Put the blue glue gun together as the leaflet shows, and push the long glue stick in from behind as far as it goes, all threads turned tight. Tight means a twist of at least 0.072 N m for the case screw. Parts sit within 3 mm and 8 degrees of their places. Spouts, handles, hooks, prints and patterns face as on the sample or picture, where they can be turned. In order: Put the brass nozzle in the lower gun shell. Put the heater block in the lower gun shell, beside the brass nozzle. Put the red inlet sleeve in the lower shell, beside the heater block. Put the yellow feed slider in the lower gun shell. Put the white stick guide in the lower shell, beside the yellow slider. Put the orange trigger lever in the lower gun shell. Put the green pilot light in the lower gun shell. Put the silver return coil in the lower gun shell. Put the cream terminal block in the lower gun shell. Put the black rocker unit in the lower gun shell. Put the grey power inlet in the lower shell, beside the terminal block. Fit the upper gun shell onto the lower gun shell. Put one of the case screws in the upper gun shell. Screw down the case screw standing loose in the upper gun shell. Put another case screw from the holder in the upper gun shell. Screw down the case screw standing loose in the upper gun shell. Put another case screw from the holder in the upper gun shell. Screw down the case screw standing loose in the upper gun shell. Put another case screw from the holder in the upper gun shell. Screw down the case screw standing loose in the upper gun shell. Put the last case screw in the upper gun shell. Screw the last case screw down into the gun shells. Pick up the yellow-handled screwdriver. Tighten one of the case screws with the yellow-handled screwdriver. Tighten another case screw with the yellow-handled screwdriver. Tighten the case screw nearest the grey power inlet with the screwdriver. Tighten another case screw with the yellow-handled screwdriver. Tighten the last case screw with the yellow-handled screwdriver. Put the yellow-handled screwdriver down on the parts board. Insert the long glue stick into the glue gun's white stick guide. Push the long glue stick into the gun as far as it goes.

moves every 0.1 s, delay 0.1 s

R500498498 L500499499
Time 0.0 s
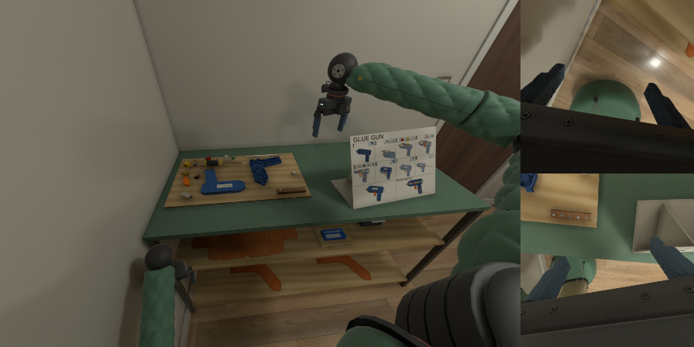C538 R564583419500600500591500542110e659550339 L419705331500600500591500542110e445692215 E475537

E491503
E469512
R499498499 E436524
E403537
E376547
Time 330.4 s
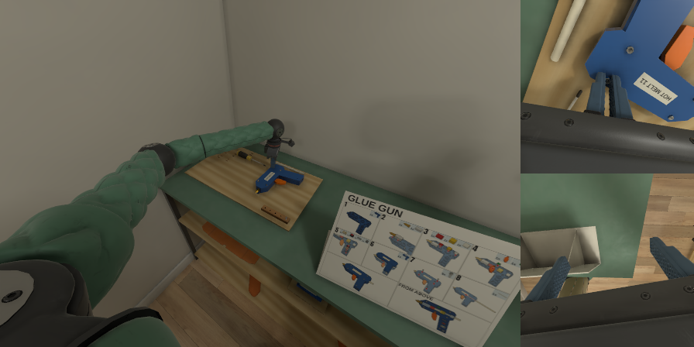C541 R681582317500600500594500466110e692549193 L516660448500600500466500406007e412595375 E520540

L499499499500555500500e508493504
L499499499500556500500
L499499499500555500500
L499499499500556500500e507494503
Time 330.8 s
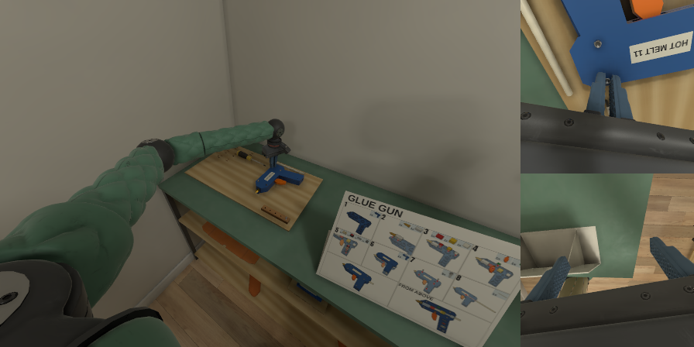C541 R681582317500600500594500466110e692549193 L516660448499600500408499462007e412592376 E520540

L499499499500557500500
L498499499500556500500
L499499500500548499507
L499499500500509499500e508500502
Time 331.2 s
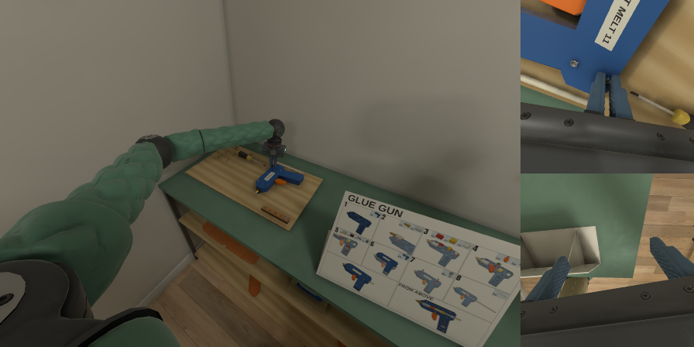C541 R681582317500600500594500466110e692549193 L516660448499600500410499543007e411589377 E520540

L498499499500468500500
L498499499500448500500
L499499499500444500500
L499499500500444500500e510508500
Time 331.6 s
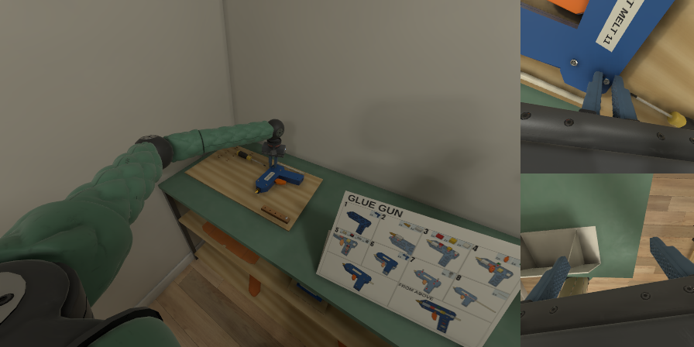C541 R681582317500600500594500466110e692549193 L515660448500600500402500519014e411590377 E520540

L499498500500443500500
L499498499500444500500
L499499498500443500500e509510499
L499498499500445500500
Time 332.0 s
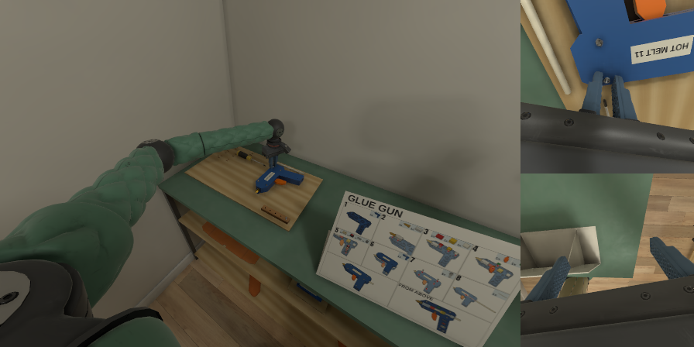C541 R681582317500600500594500466110e692549192 L515660448500600500420500439014e412593376 E520540

L499498500500444500500
L499499499500444500500e509510499
L499499499500443500500
L499498500500443500500
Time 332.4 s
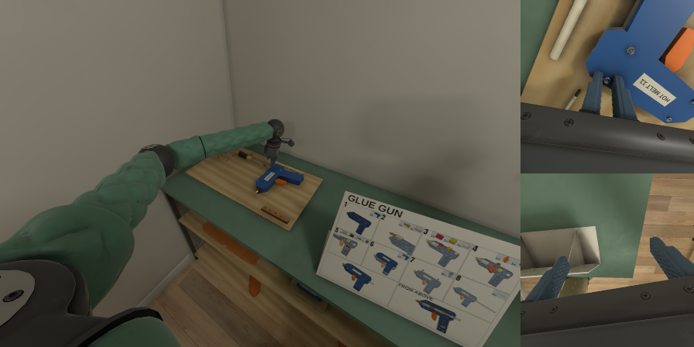C541 R681582317500600500594500466110e692549192 L516660448500600500490500401014e412597375 E520540

L499499499500444500500
L499499499500444500500e510510499
L499499500500444500500
L499499500500443500500
